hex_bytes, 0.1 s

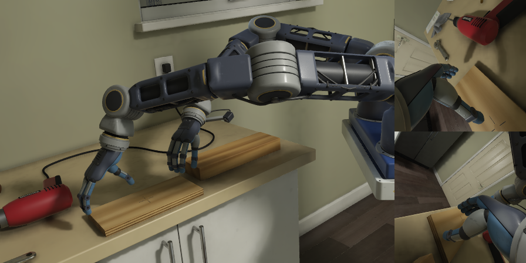R -65 388 883, -12 96 -25, -40 -28 -87, 60, tips 13 3 105, 18 75 106, 3 75 105, -10 77 102. L -244 401 788, 15 98 11, 80 -18 57, 81, tips 13 19 99, 18 -97 99, 3 -97 101, -11 -98 97. Camera 461, -3 32 95, 99 10 0

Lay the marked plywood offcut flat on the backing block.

80080980E8008007FF4118008008008008008008008008008008008007FE7FF7FB8008007FF000800800800800800800800800800800800800
